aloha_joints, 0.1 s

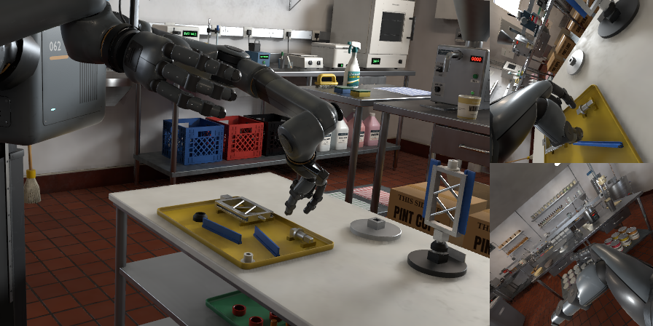R joints -1 82 26 144 -146 80 -33, 511 -281 448, 91 32 -27, 32 -95 -4, 96, tips 17 -13 122, 29 106 123, 6 107 125, -18 107 121. L joints 63 54 -70 84 -129 106 -85, 535 271 108, -35 14 -93, -46 -89 4, 24, tips 17 -18 123, 26 -74 125, 6 -44 75, -13 -40 67. Torso joints 659. Base. Camera 730 -1006 528, -24 94 -25, 96 26 7
[1.097, 0.950, -1.220, 1.472, -2.244, 1.851, -1.478, 0.25, 0.017, -0.018, 0.123, 0.026, -0.074, 0.125, 0.006, -0.044, 0.075, -0.013, -0.040, 0.067, -0.025, 1.423, 0.454, 2.510, -2.546, 1.392, -0.571, 1.00, 0.017, -0.013, 0.122, 0.029, 0.106, 0.123, 0.006, 0.107, 0.125, -0.018, 0.107, 0.121, 0.659, 0.000, 0.000, 0.000]

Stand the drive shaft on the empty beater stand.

[1.159, 0.908, -1.384, 1.375, -2.262, 1.846, -1.463, 0.26, 0.017, -0.018, 0.123, 0.026, -0.075, 0.125, 0.006, -0.044, 0.075, -0.013, -0.040, 0.067, -0.028, 1.421, 0.454, 2.510, -2.546, 1.390, -0.571, 1.00, 0.017, -0.013, 0.122, 0.029, 0.106, 0.124, 0.006, 0.107, 0.125, -0.018, 0.107, 0.121, 0.659, 0.000, 0.000, 0.000]
